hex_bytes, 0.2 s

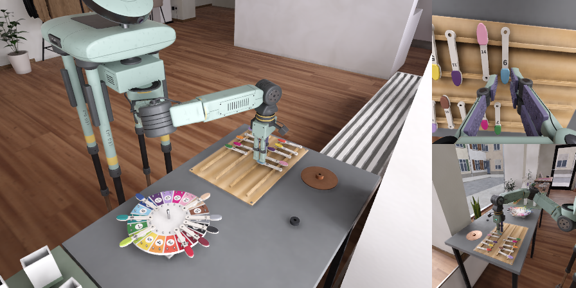R 164 644 900, 0 100 0, -58 0 -82, 23. Base. Camera 690, 0 55 83, 100 1 0

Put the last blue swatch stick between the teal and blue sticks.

7FD80781C800800800CF3800800800
